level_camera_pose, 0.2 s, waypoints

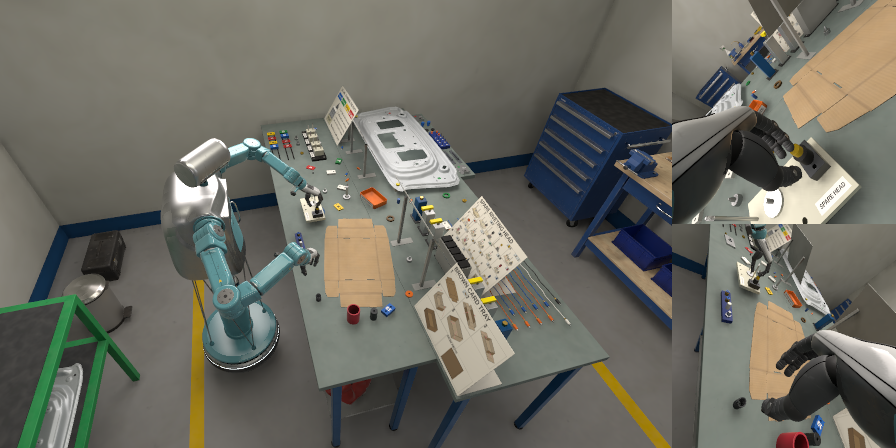R -111 1217 1014, -1 100 -1, 50 1 87, 45, tips 15 17 125, 24 76 125, 6 77 125. L -120 1350 1581, 1 100 0, -99 1 -12, 22, tips 15 -28 124, 23 -65 125, 6 -66 125. Base. Camera 1466, 0 69 73, 100 0 0
R472804503499600499550501587045t500500500i500500500m500500500 L470837645501600500401501488022t500500500i500500500m500500500 B500500500

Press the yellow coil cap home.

R472804503500600499550501587044 L470840645500600498401500488022 B500499500
